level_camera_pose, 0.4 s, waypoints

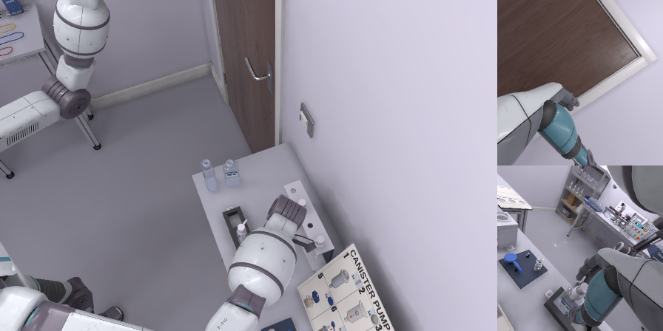R -32 1320 414, 0 100 1, -79 0 -62, 58, tips 21 19 153, 34 97 155, 9 97 154. L -186 689 976, 86 0 -52, -52 2 -86, 119, tips 21 14 152, 30 -130 154, 6 -130 154. Camera 1458, -4 86 51, 100 5 0
R492830354500600501421500438058t500500500i500500500m500500500 L454672494586500448448502414119t500500500i500500500m500500500

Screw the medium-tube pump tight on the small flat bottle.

R492830354499600500421500438048t500507500i500494500m500494500
